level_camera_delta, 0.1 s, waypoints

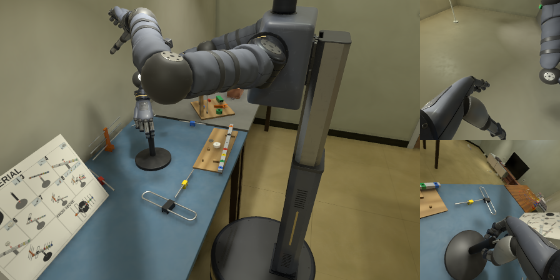R -246 653 1047, 0 100 0, 16 0 -99, 20, tips 15 28 125, 24 63 126, 6 64 126, -10 40 66, -21 39 60. L -299 247 977, -71 61 35, -2 48 -88, 96, tips 15 12 123, 21 -106 124, 4 -106 125, -13 -107 122, -28 -104 102. Camera 792, 0 55 84, 100 0 0

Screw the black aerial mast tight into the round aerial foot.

R500500500501530500483t501517496i499492498m500493497r500500497l500501497 L501500500i500500500m500500500
